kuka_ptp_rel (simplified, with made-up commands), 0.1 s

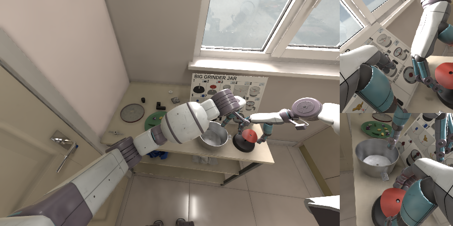R joints 72 91 -88 110 115 -42 -37, 443 -458 907, -26 13 -96, 73 67 -11, 71, tips 21 12 153, 34 103 155, 9 103 155. L joints 55 -2 -65 101 18 -72 28, 539 -367 970, 12 -15 -98, -63 75 -20, 119, tips 21 14 152, 30 -130 154, 6 -130 154. Torso joints 539. Base. Camera 143 -6 1511, 63 -5 -78, -7 -100 0

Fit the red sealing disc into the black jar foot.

R: PTP_REL {A1 -0.09, A2 -0.08, A3 -0.05, A4 -0.08, A5 0.01, A6 0.12, A7 -0.08}
R: GRIP(68.4)
